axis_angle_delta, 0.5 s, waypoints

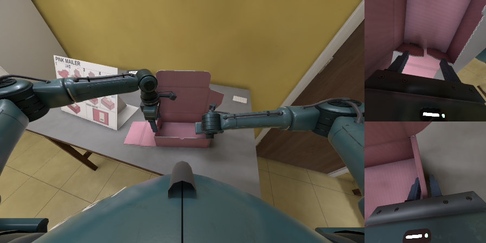R 473 -123 867, 51 -13 -85, -5 -99 13, 22. L 478 118 923, 1 -1 -100, -100 1 -1, 80. Base. Head 0 48. Camera 103 0 1340, 67 0 -74, 0 -100 0

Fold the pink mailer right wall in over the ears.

right position: 0.2 -0.6 -2.4; rotation: -0.87 0.31 -0.38 1.3; gripper: 2.1
left position: 0.0 0.2 -1.4; rotation: 0.67 0.74 -0.08 0.8; gripper: 8.0
base: 0.0 0.0 0.0
